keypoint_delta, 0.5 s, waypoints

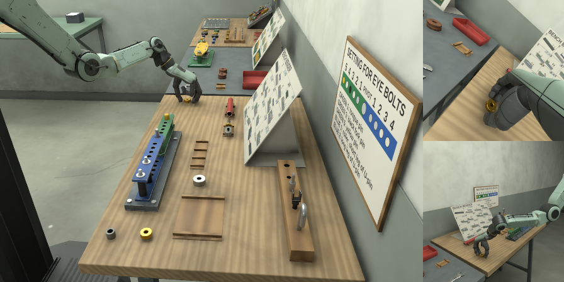R -115 606 1413, 0 100 0, 100 0 -9, 40, tips 19 27 149, 31 85 150, 8 86 150, -13 48 80. Base. Camera 626, -1 50 86, 100 1 0

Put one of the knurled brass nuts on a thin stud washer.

R500500500511499499489500502t500505500i500494500m500495500r500500500 B500500500
